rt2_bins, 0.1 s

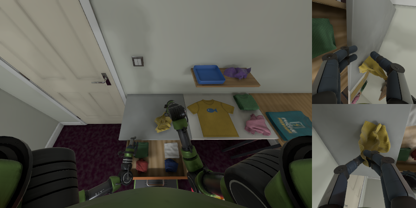R 503 -83 997, 24 14 -96, -97 7 -23, 0, tips 0 -5 147, 12 7 148, -12 7 148. L 327 158 868, 82 -13 -55, 56 8 82, 30, tips 0 24 146, 12 -24 147, -12 -23 147. Base. Head 0 55. Camera 104 1 1675, 57 0 -82, 0 -100 0

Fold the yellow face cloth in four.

0 128 128 138 128 128 128 255 128 128 128 128 128 128 128 128 128 128 128 137 128 128 128 193 128 128 128 128 128 128 128 128 128 128 128 128 128 128
